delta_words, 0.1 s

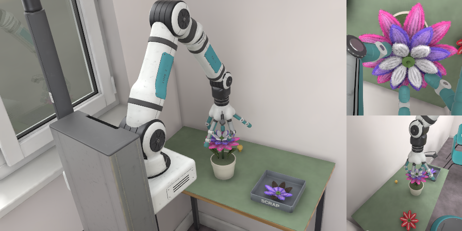R 112 811 1280, -1 100 3, -50 -3 86, 63, tips 0 -40 146, 111 -36 131, 23 32 146, -23 32 147, -112 -36 130. Base. Camera 1017, -6 48 88, 99 12 0

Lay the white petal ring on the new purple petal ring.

R right 0 open 3t500498501i501500499m502502501r500500500l499500499 B500500500
